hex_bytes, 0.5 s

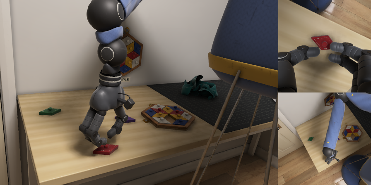R -59 376 602, -1 100 1, -64 0 -77, 20, tips 0 -22 159, 15 21 160, -15 20 160. Base. Camera 1216, 4 34 94, 99 -12 0

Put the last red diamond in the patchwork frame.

80F7FC923800800800EEB8008318018007C27FF8007C1808800800800
